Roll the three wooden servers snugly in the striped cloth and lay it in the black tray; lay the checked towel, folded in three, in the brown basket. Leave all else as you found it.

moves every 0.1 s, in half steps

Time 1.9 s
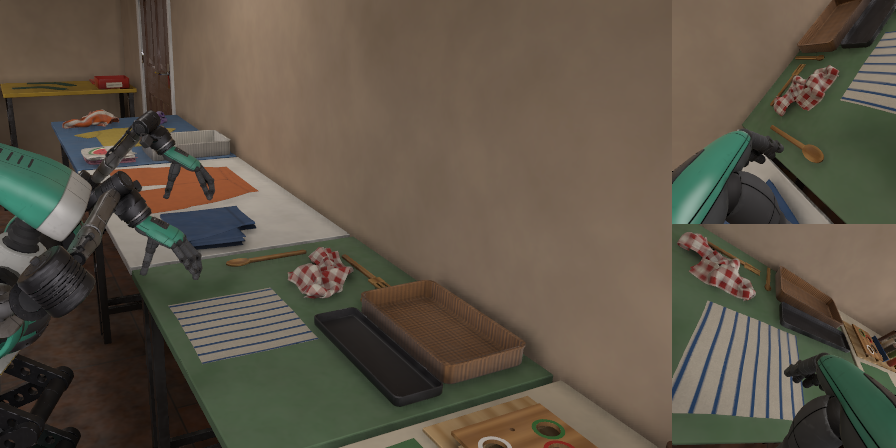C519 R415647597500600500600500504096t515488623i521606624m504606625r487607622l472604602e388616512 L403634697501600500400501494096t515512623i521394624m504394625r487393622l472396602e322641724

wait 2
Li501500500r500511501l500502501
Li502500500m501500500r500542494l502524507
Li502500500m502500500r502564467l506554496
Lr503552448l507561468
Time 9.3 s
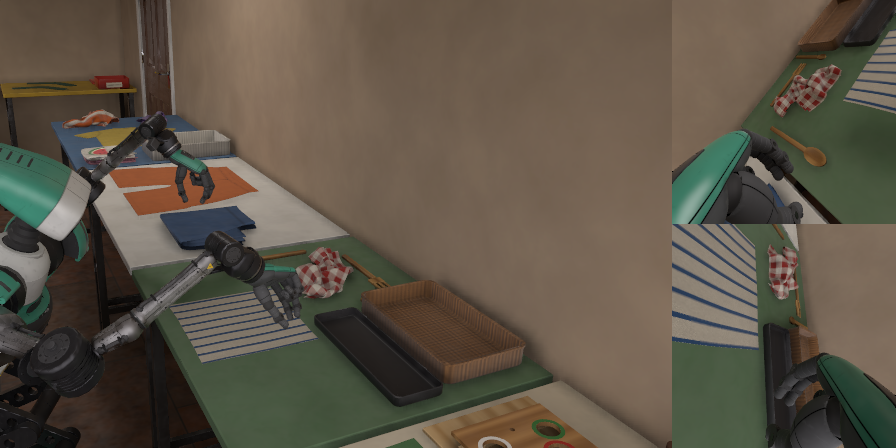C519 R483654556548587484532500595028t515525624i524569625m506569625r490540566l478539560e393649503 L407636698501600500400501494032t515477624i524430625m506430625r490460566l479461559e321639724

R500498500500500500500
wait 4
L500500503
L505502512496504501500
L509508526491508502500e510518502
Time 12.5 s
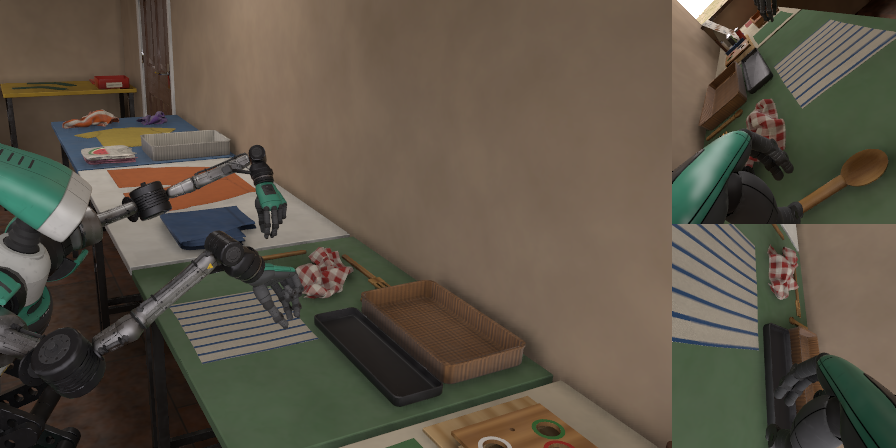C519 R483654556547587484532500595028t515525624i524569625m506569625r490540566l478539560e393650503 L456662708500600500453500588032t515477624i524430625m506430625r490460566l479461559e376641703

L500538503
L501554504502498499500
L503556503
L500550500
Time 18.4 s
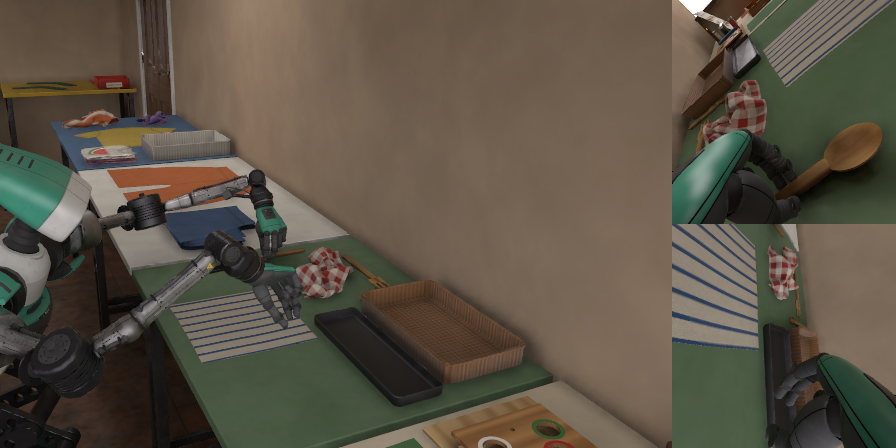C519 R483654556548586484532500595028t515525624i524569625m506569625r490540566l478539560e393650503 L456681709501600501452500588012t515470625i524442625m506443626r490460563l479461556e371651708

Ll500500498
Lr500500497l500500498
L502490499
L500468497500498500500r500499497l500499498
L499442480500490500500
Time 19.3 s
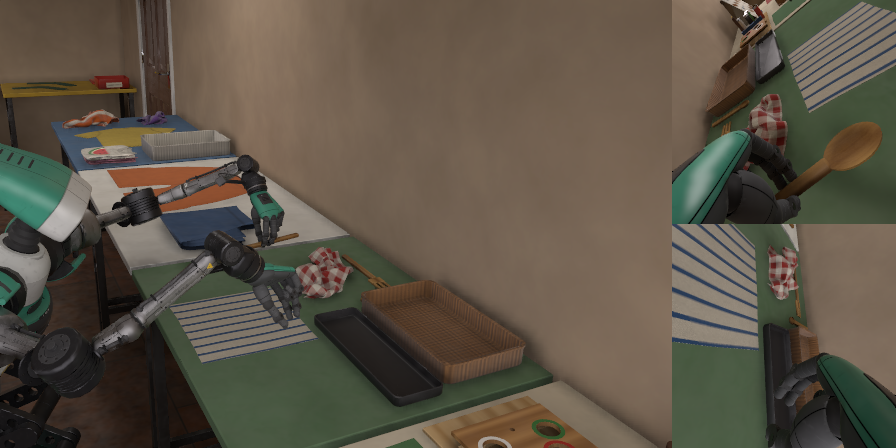C519 R483654556547587484532500595028t515525624i524569625m506569625r490540566l478539560e393650503 L455665696500600501435499576012t515470625i524442625m506443626r490459557l478459552e366648712

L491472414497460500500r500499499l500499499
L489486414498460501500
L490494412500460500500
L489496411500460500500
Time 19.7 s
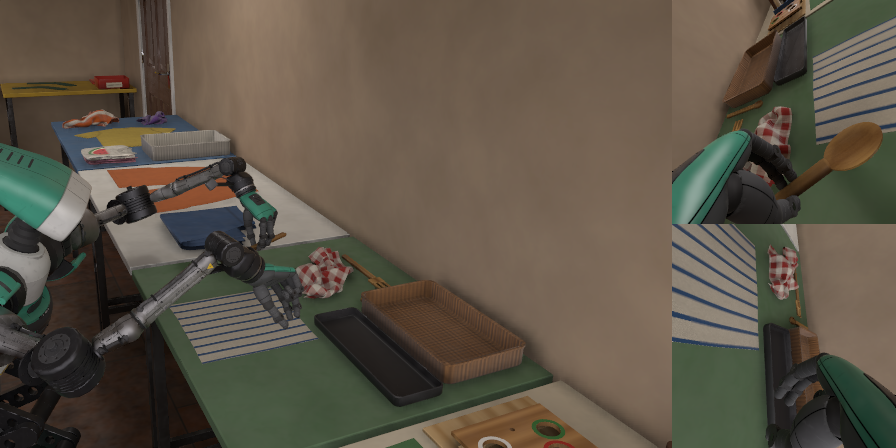C519 R483654556547587484532500595028t515525624i524569625m506569625r490540566l478539560e393650503 L454661680500600501418500557012t515470625i524442625m507443626r490458556l478458551e362647714

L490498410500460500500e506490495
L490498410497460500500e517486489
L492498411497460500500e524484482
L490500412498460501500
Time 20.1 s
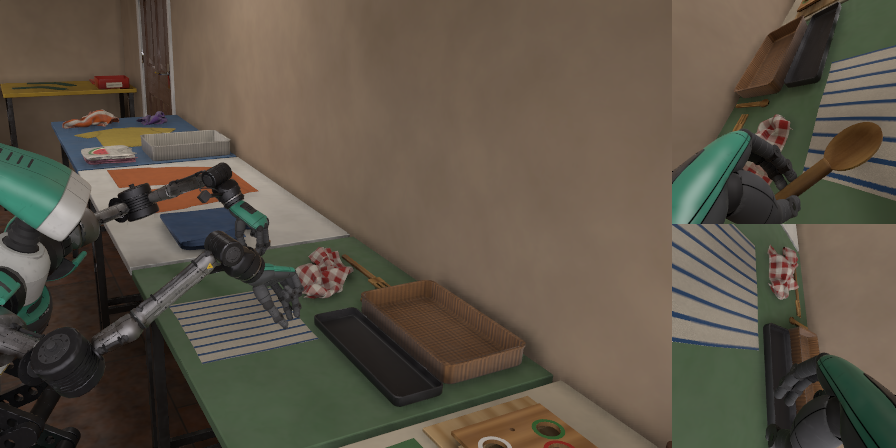C519 R483654556547587484532500595028t515525624i524569625m506569625r490540566l478539560e393650503 L452661660500600500404500528012t515470625i524442625m507443626r490458556l478458551e365645712

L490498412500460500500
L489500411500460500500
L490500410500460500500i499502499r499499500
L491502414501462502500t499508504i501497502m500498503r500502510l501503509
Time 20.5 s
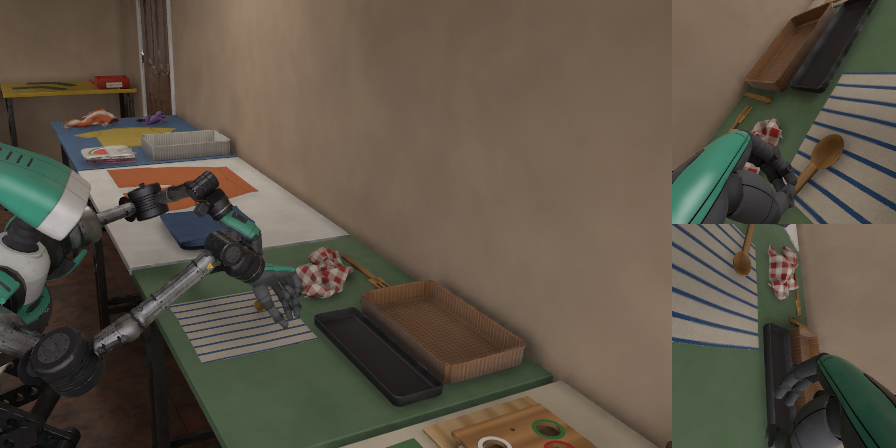C519 R483654556547587484532500595028t515525624i524569625m506569625r490540566l478539560e393649503 L450661641500600500400500500000t516457621i523447624m506449623r490458556l478458551e375642704

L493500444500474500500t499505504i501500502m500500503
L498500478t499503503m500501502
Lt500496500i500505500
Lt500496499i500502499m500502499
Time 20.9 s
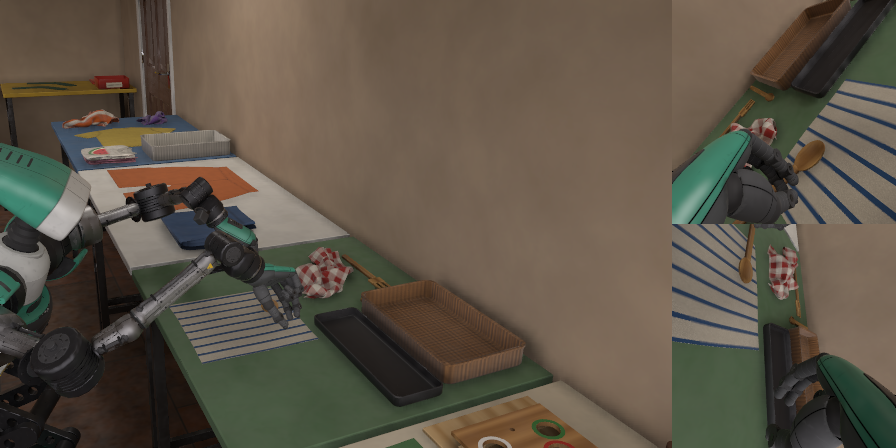C519 R483654556547587484532500595028t515525624i524569625m506569625r490540566l478539560e393649503 L449661634500600500401500488000t515462625i524446626m506449626r490460566l479461559e379640698

Lt501491497i499504498m500504498r500500499l500500499
Lt501488496i499505498m500506497r500500498l501500498
Lt501493497i499502499m500502498
Lt500504500i501493501m500492500l500500499
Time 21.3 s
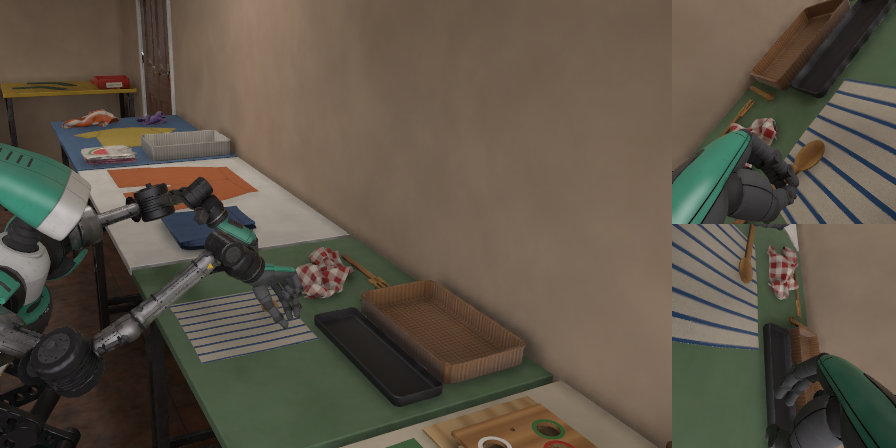C519 R483654556547587484532500595028t515525624i524569625m506569625r490540566l478539560e393649503 L449661634500600500401500489000t515458624i524449625m507450625r490460564l479461558e379641698

Lt500515501i500489501m500483502r500500502l500500501
Lt499517501i501488501m500486501
Li500488500m500489500
Lt500506500l500500501
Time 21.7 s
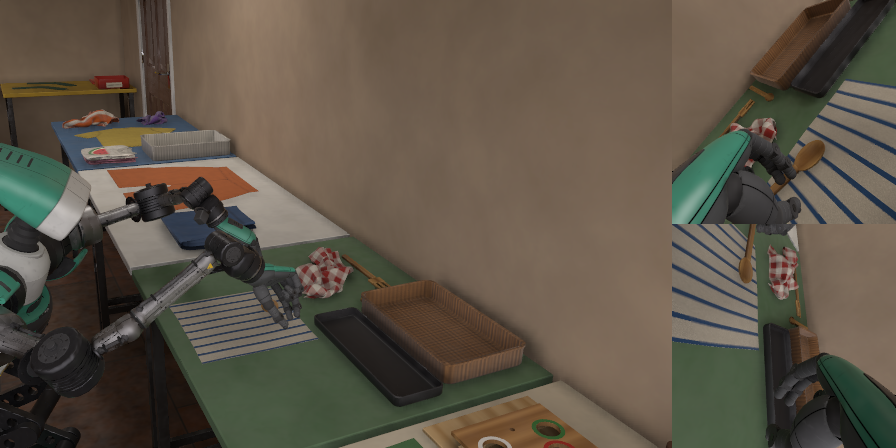C519 R483654556547587484532500595028t515525624i524569625m506569625r490540566l478539560e393649503 L449661634500600500401500489022t515473624i524436626m507435626r490460566l479461559e379641698

hold
hold
hold
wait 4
L505506522500496500500t500502500i500498500m500497500
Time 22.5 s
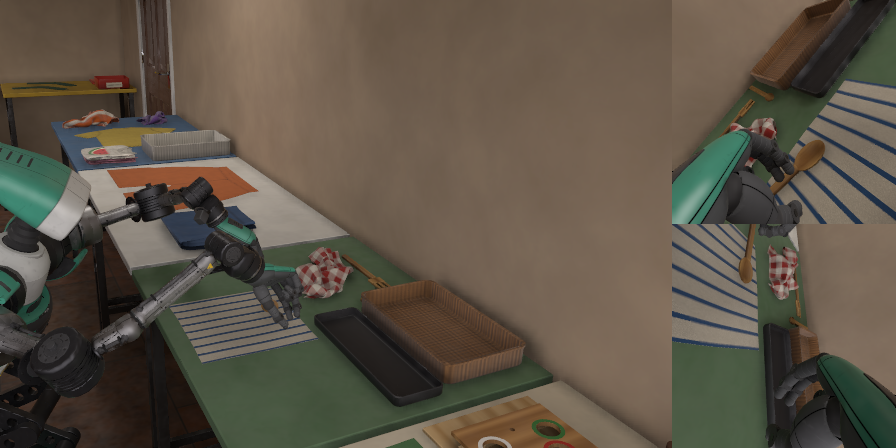C519 R483654556547587484532500595028t515525624i524569625m506569625r490540566l478539560e393649503 L449661634500600500401500488028t515475624i524432625m507432625r490460566l479461560e379641698

L511514545500490500500
L520520572500486500500
L524522586500484500500
L525524591500484500500
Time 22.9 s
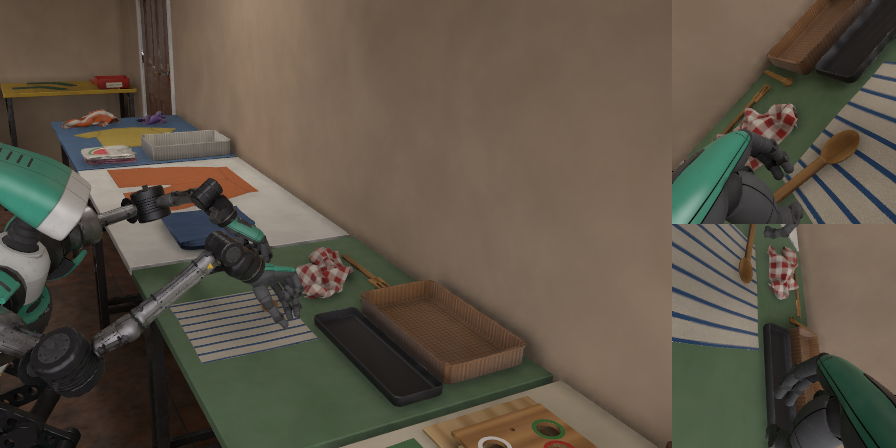C519 R483654556547587484532500595028t515525624i524569625m506569625r490540566l478539560e393649503 L454665649500600500402500478032t515477624i524430625m507429625r490460566l479461560e375643703

L523526585500486500500e472508526
L516524564500490500500
L509520542500494500500
L504516520
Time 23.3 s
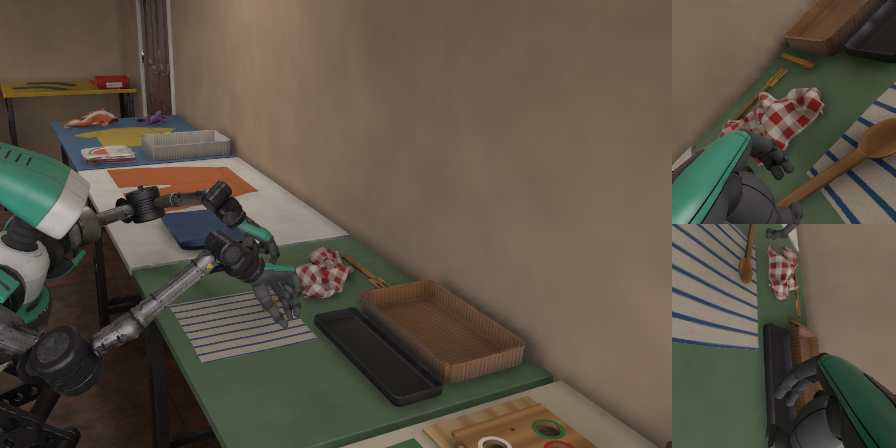C519 R483654556548586484532500595028t515525624i524569625m506569625r490540566l478539560e392649503 L457670661500600499404499472032t515477624i524430625m507429625r490460566l479461560e370645708

hold
hold
hold
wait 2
L501518502
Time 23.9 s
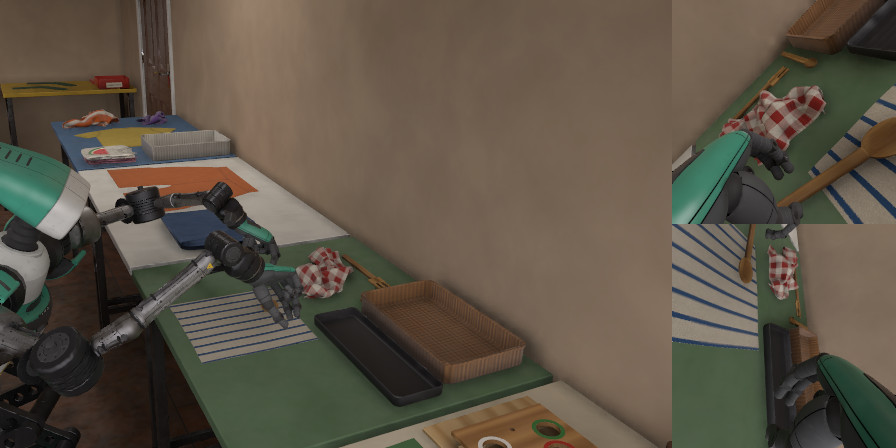C519 R483654556547587484532500595028t515525624i524569625m506569625r490540566l478539560e392649503 L457671662500600500404500472032t515477624i524430625m507429625r490460566l479461560e370646708

L503538503
L503548503
L501540502
L500522500
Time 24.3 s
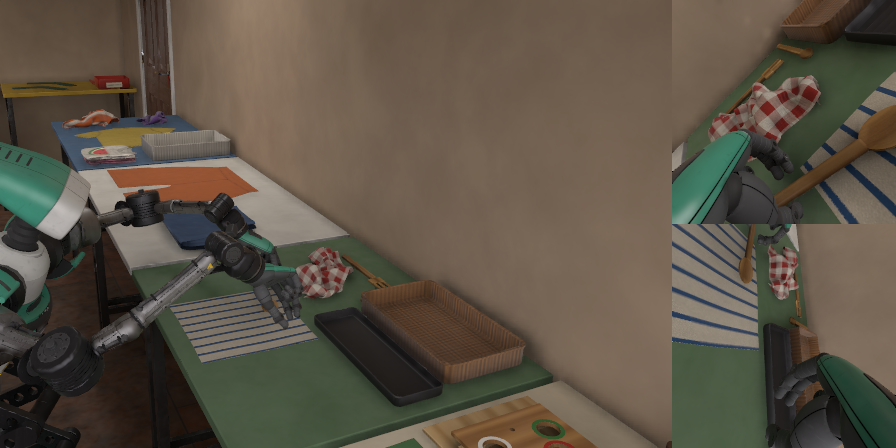C519 R483654556547587484532500595028t515525624i524569625m506569625r490540566l478539560e392649503 L458679662500600500404500472032t515477624i524430625m507429625r490460566l479461560e369649709

hold
L498500501
hold
hold
L500500500
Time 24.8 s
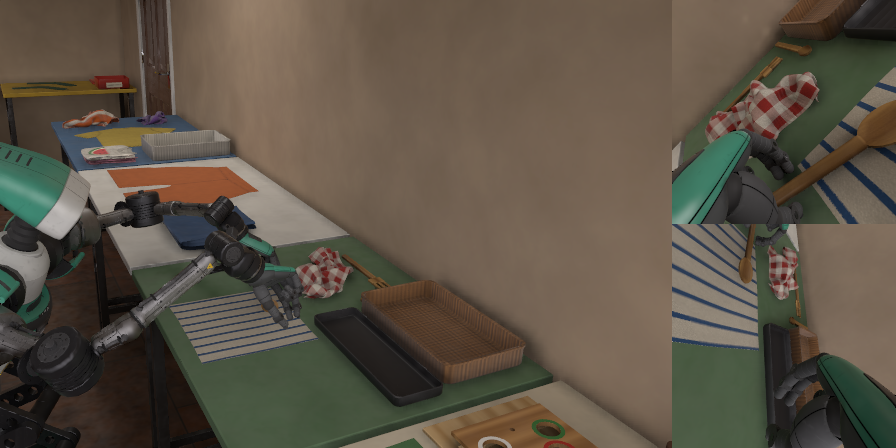C519 R483654556547587484532500595028t515525624i524569625m506569625r490540566l478539560e392649503 L457680662500600500404500472032t515477624i524430625m507429625r490460566l479461560e369649709

L499502498
hold
L500502500
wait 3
Lt500495500i500505500m500505500
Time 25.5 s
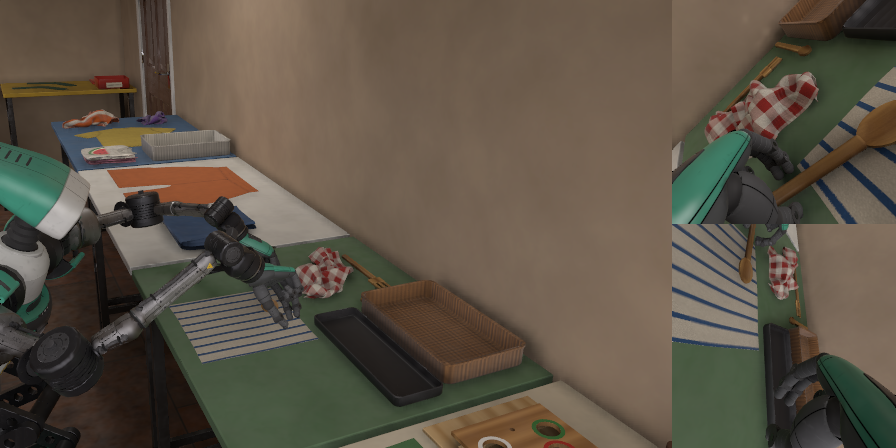C519 R483654556547587484532500595028t515525624i524569625m506569625r490540566l478539560e392649503 L457681662500600500404500472032t515477624i524430625m507429625r490460566l479461560e369650709

hold
Lt500495500
Lt500496500i500505500m500505500
Lt500496500i500505500m500505500
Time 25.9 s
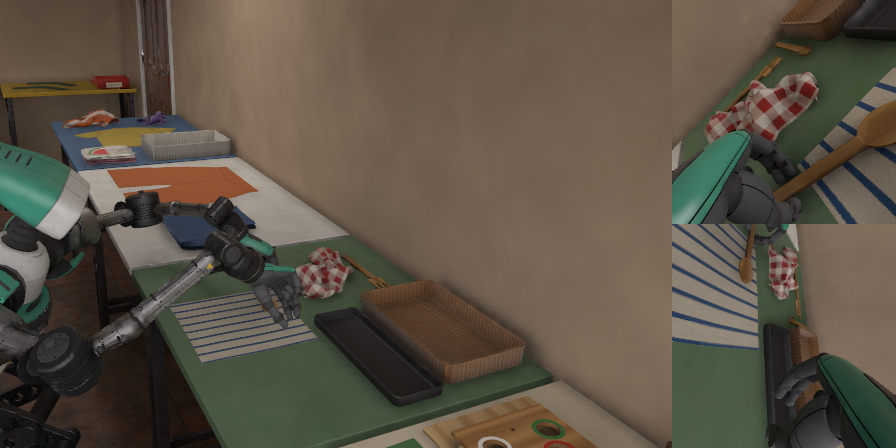C519 R483654556547587484532500595028t515525624i524569625m506569625r490540566l478539560e392649503 L458680662500600500404500472022t515472624i524435625m507435625r490460566l479461560e369650709

Lt500496500i500505500m500505500
Lt500496500i499506500m500505500
Lt500498500i499506500m500505500
Lt500501500i500506500m499500500
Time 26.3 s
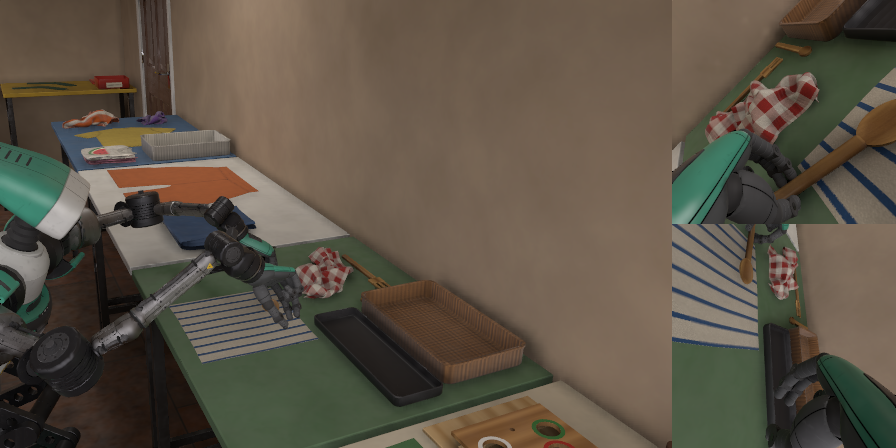C519 R483654556547587484532500595028t515525624i524569625m506569625r490540566l478539560e392649503 L458680662500600500404500472014t515469625i524440626m507440626r490460566l479461560e369650709

Lt500496499i500503499m499502499
L497504500t500490497i499504498m500503498r500500498l500500499
Lt501484495i498505497m500506497r500500497l501500497
Lt502484495i498507497m500507497
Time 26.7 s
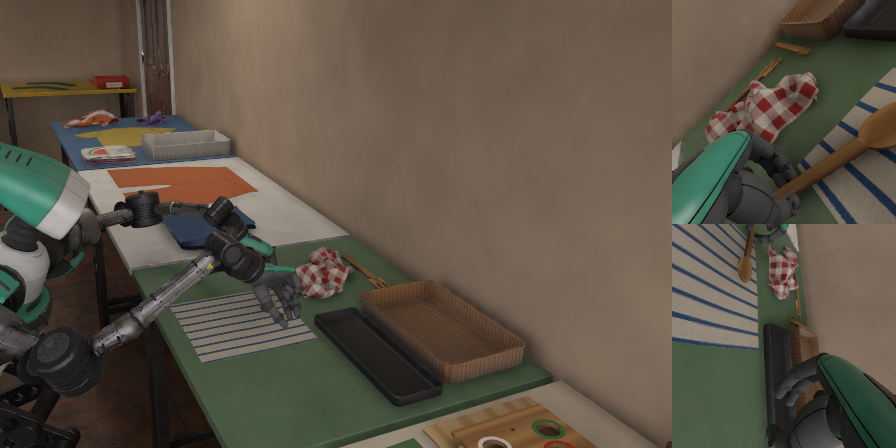C519 R483654556547587484532500595028t515525624i524569625m506569625r490540566l478539560e392649503 L457681662500600500404500472012t515468624i524440625m506440625r490460564l479461558e369650709

Lm499508497r500500497l501499497
Li499508498r500500497l501500497
hold
Lr500500497l500500498
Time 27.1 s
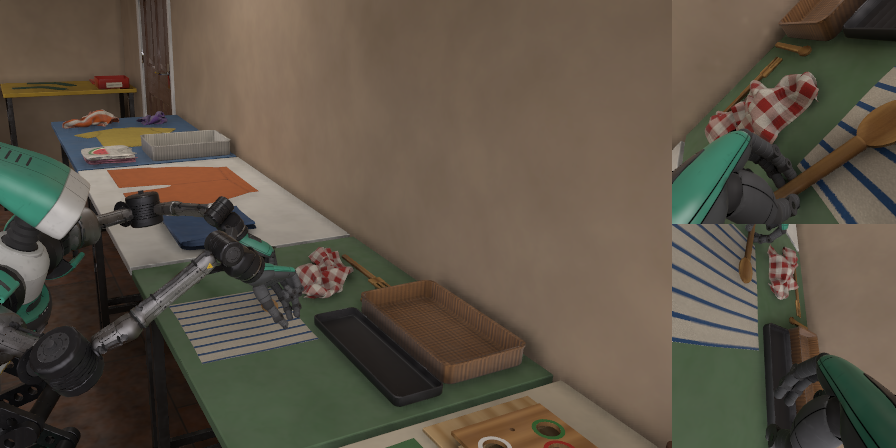C519 R483654556548587484532500595028t515525624i524569625m506569625r490540566l478539560e392649503 L457680662500600500404500472012t515468624i524441626m506441625r491460561l480461555e369650709

L500490500
L499468498501498502500m500507497r500500497l500500498
L496442485
L488426463500496500500t501485496r499499498l500499498
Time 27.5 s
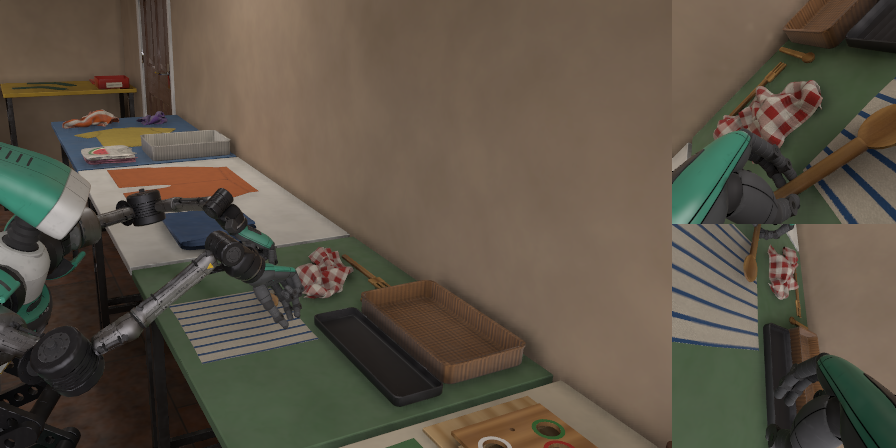C519 R483654556547587484532500595028t515525624i524569625m506569625r490540566l478539560e392649503 L457673660499600500404500471012t515468624i524441626m506441625r491460558l479461553e370648708

L478432438502492499500
L471452418502488499500
L465476404500488500500r500499499l500499499e541478456
L464490400500488500500e543478449
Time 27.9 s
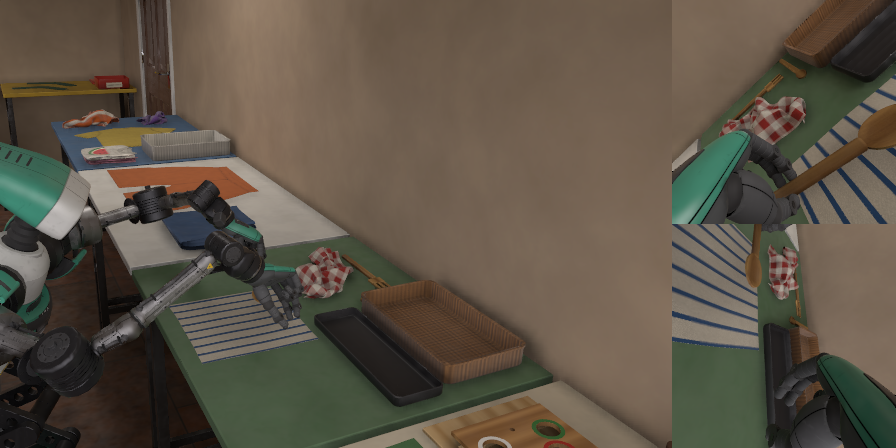C519 R483654556547587484532500595028t515525624i524569625m506569625r490540566l478539560e392649503 L451664643500600500407500463012t515468625i524441626m506441625r490459557l479459551e378643701

L464500400500488500500e542486447
L466510401500488500500r500498499l500499500e543486439
L468524410501490502500e532480448
L473540426501492502500e526488456
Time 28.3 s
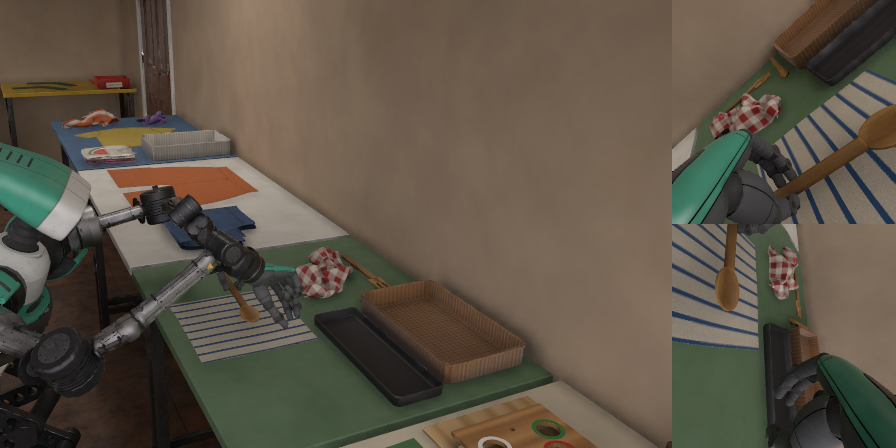C519 R483654556547587484532500595028t515525624i524569625m506569625r490540566l478539560e393649503 L444668624500600501410501456012t515468625i524441626m506441625r490457556l478458551e386639689

L479548450498494501500e519506469
L488550473e511518485
L497542490e505516496
L497538497500500500500
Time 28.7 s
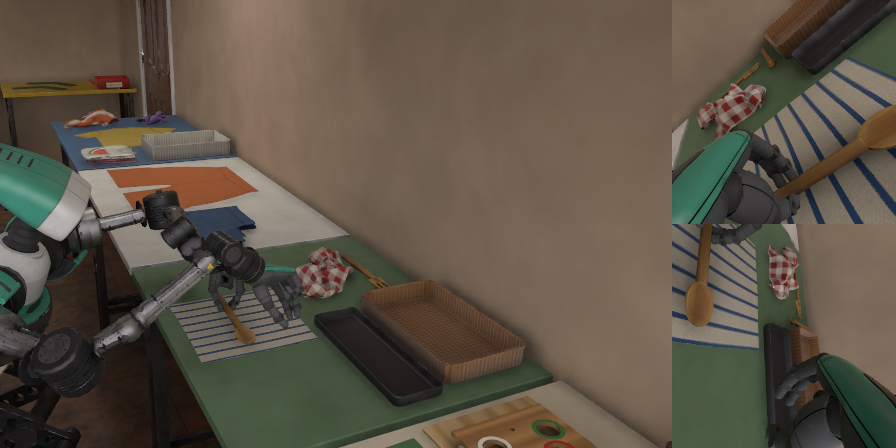C519 R483654556547587484532500595028t515525624i524569625m506569625r490540566l478539560e393650503 L442678618500600500411500454012t515468625i524441626m506441625r490457556l478458551e389641685

L499528498
hold
hold
hold
Lt501486496i499507498m500506498r500500501
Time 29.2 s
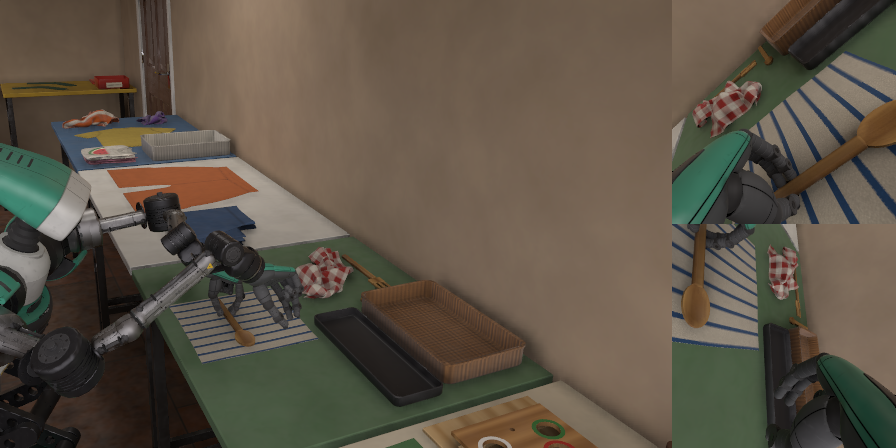C519 R483654556547587484532500595028t515525624i524569625m506569625r490540566l478539560e393649503 L442680618500600501411500454012t515468625i524441626m506441625r490457556l478458551e389643685

Lt501494498i499501499m500500499r500501502l500501501
Lt500504500i500494500m500494500r500502505l500501504
Lt500507500i500492500m500492500r500502509l501502505
Lt500508500i500492500m500492500
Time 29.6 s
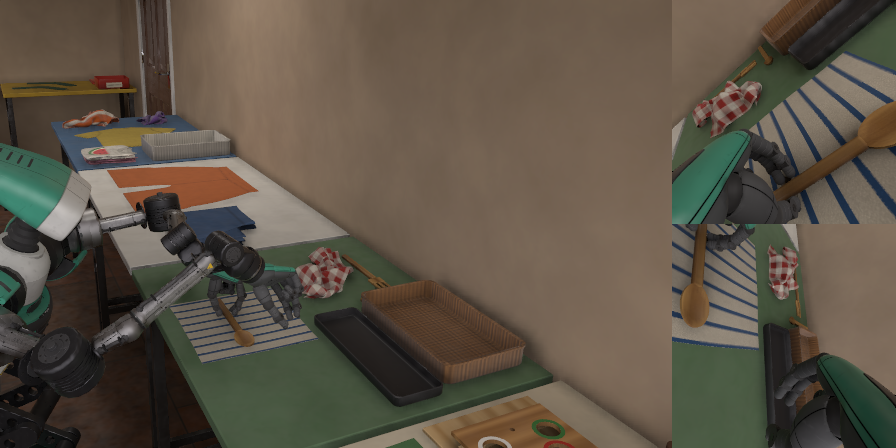C519 R483654556547587484532500595028t515525624i524569625m506569625r490540566l478539560e393649503 L442680618500600501411500454023t515472624i524434626m506434625r490459563l478460555e389643685

Lt500505500i500495500m500496500l500501502
Lt500501500i500498500r500500502l500500502
Ll500500502
Li500501500
Ll500500502
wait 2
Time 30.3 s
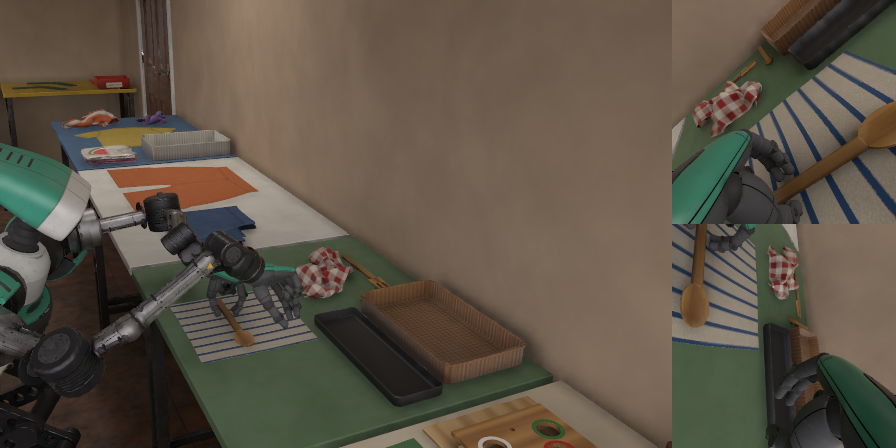C519 R483654556547587484532500595028t515525624i524569625m506569625r490540566l478539560e393649503 L442680618500600501411500454028t515475624i524432626m506431625r490459566l478460559e389643685

L500474500t500502500i500498500m500498500l501501501
L507448499500502500500
L529428491500510497500
L554428484501516494500
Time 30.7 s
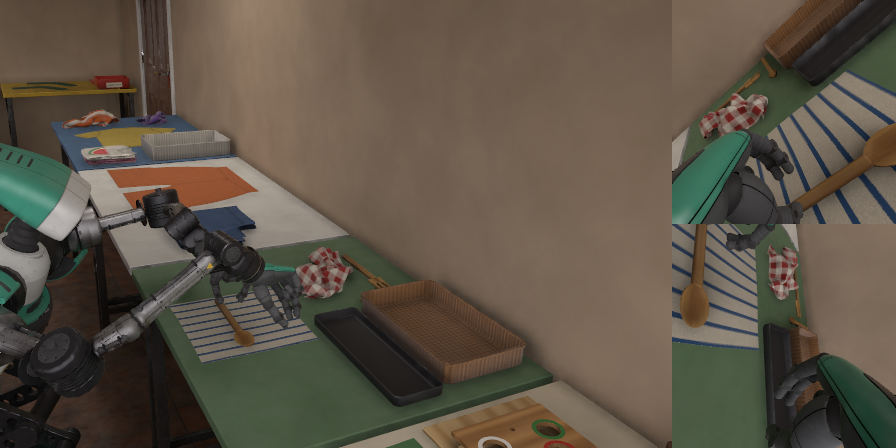C519 R483654556548586484532500595028t515525624i524569625m506569625r490540566l478539560e393649503 L446669617501600501409501458032t515477624i524430626m506430625r490459566l479461560e389640684

L582444477501524494500e510474465
L599468473502528493500e512484461
L608486471501530492500e517496455
L610496469500530490500e519508451
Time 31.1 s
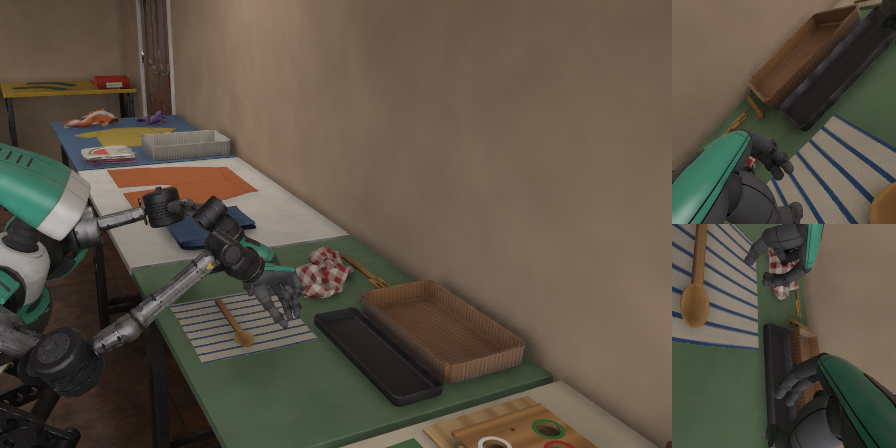C519 R483654556547587484532500595028t515525624i524569625m506569625r490540566l478539560e393649503 L467663611505600501403505477032t515477624i524430626m506429625r490459566l479461560e392636675

L608498471500528490500e518508444
L599498473501526492500e514504439
L577498478501520492500
L554502484499514493500
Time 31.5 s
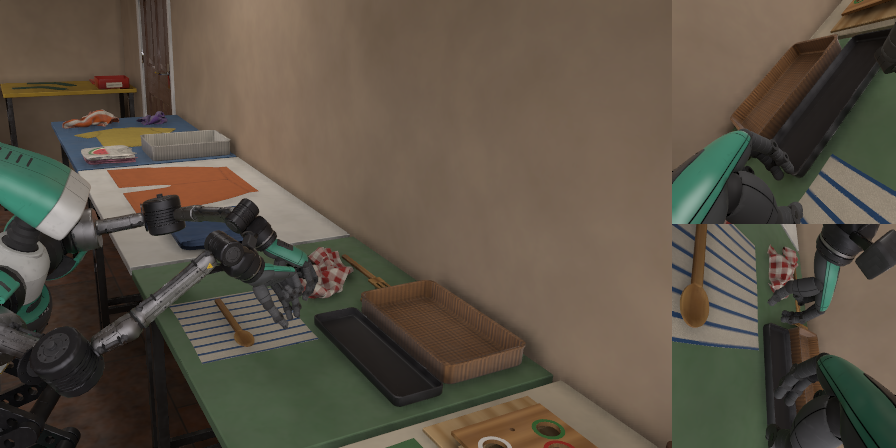C519 R483654556548586484532500595028t515525624i524569625m506569625r490540566l478539560e392649503 L485663606509600501401509493032t515477624i524430626m506429625r490459566l479461560e395637662

L529502491
hold
hold
hold
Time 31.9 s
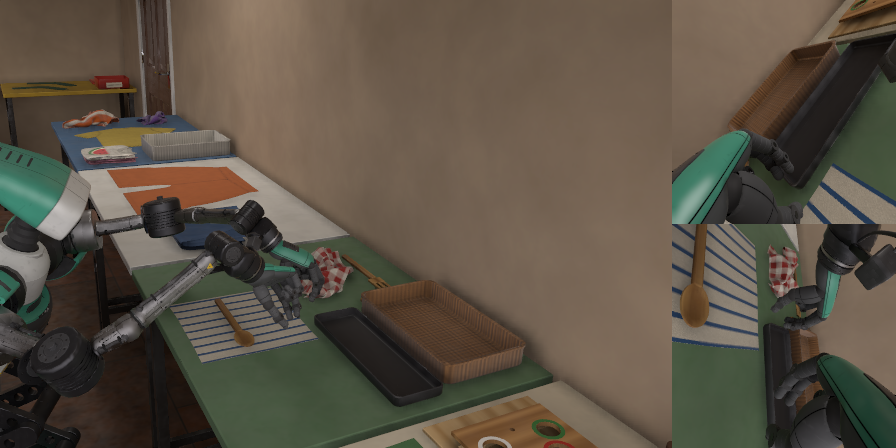C519 R483654556547587484532500595028t515525624i524569625m506569625r490540566l478539560e392649503 L488663606510599500401510495032t515477624i524430626m506429625r490459566l479461560e396638660

L500500500
B502498502
B505494506
B510490511
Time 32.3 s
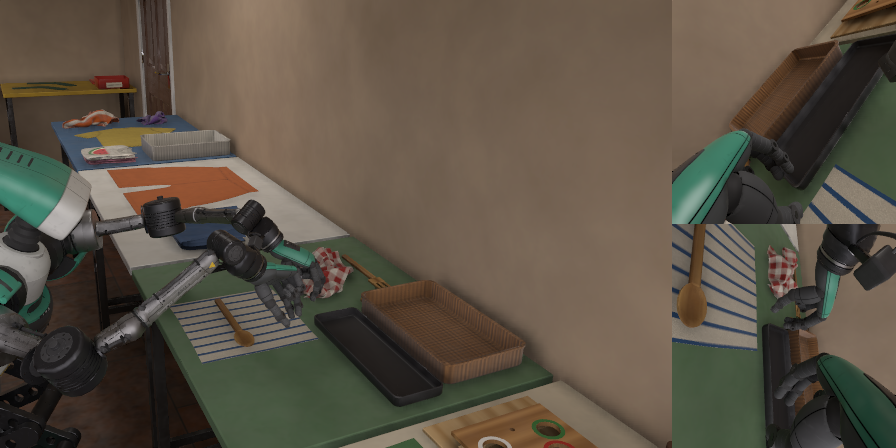C519 R485653557548586484531500595028t515525624i524569625m506569625r490540566l478539560e394649502 L489663607511599500401511494032t515477624i524430626m506429625r490459566l479461560e396638659

B514486515
B518483519
B521479524
B525476527
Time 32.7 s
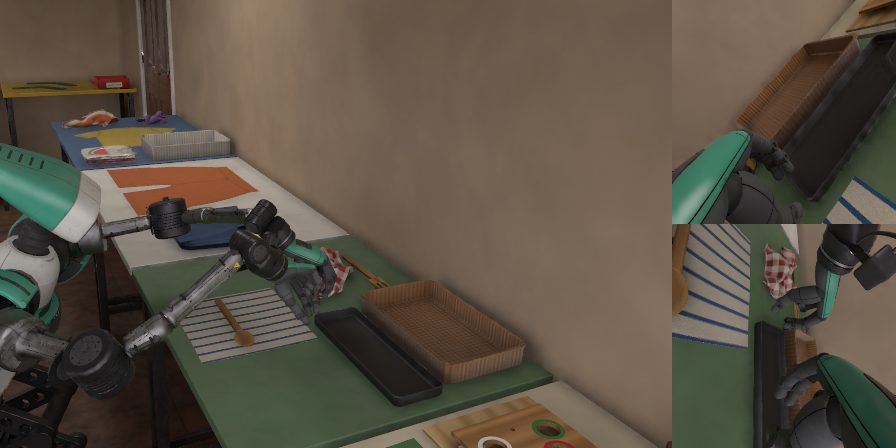C519 R495654561549586487525500597028t515525624i524569625m506569625r490540566l478539560e406649501 L496663611511599501401511488032t515477624i524430626m506429625r490459566l479461560e400638658

B527474530
B530472532
B531470534
B533468536
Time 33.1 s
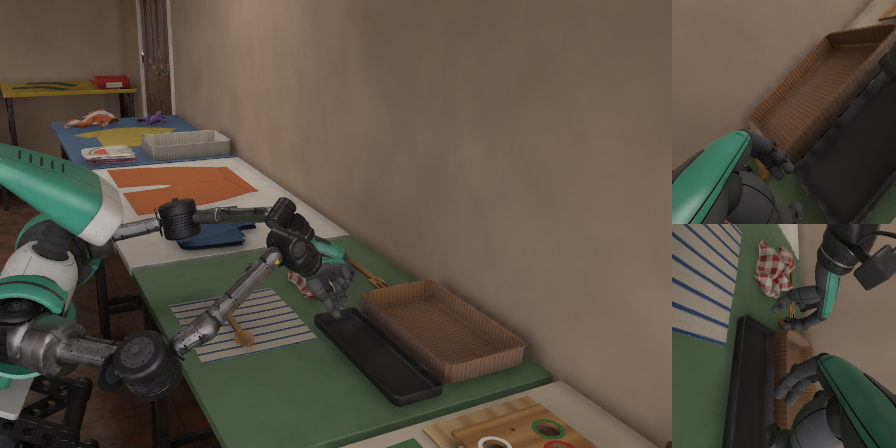C519 R509654568549586491517500598028t515525624i524569625m506569625r490540566l478539560e427649501 L506663618511599502403511480032t515477624i524430626m506429625r490459566l479461560e407638657

B534468537
B534467537
B534468536
B533468535
